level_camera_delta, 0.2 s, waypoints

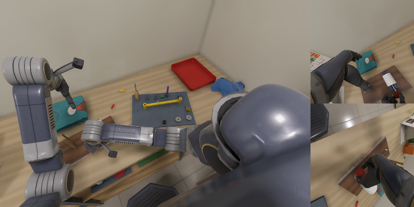R -255 661 265, 11 78 61, -70 50 -51, 13, tips 14 28 124, 15 67 125, 7 45 63, -10 43 56, -22 42 51. L -337 415 346, 0 100 0, 57 0 -82, 96, tips 15 12 123, 21 -106 124, 4 -106 125, -13 -107 122, -28 -104 102. Base. Camera 739, 0 80 60, 100 0 0

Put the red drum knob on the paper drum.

R498500504499499500487t501520494i503482495m500500500r500499501l501499501 L500500500 B500500500
